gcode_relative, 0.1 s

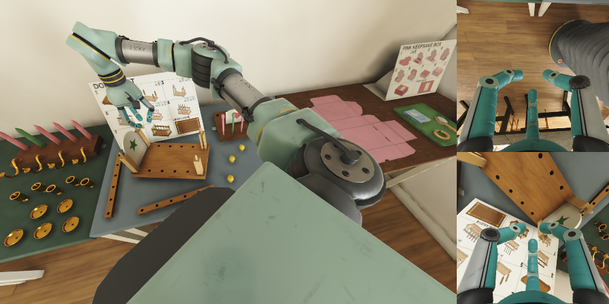R 594 -131 223, -2 -3 -100, 51 86 -4, 27, tips 0 -22 147, 19 11 147, -19 11 147. L 339 369 325, 0 0 -100, 0 -100 0, 38, tips 0 27 147, 23 -14 147, -23 -13 147. Base. Head -46 54. Camera 77 -51 610, 40 -42 -81, -72 -70 0

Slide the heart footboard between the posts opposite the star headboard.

T1 G91 G1 X-6.3 Y-22.2 Z-2.8 A-0.1 B-0.2 C5.1 S27.1
T2 G91 G1 X0.0 Y0.0 Z0.0 A0.0 B0.0 C0.0 S38.0
